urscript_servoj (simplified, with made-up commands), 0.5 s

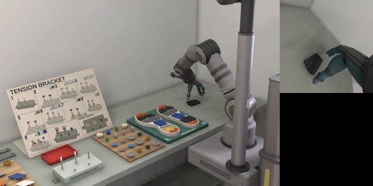R joints -16 33 -33 98 -26 50 96, 487 -183 49, 0 0 -100, -3 -100 0, 81, tips 12 -9 104, 18 88 105, 3 88 105. Torso joints 510. Base. Camera -843 1228 844, 73 -57 -37, -63 -78 -4
servoj([-0.2705, 0.5699, -0.5682, 1.7057, -0.4491, 0.8695, 1.6772])
rq_move(0)
set_thumb([0.012, -0.009, 0.104])
set_index([0.018, 0.088, 0.105])
set_middle([0.003, 0.088, 0.105])
set_torso([0.510])
set_base([0.000, 0.000, 0.0000])

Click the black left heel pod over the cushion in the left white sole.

servoj([-0.2145, 0.7170, -0.5357, 1.6104, -0.4068, 0.8162, 1.6816])
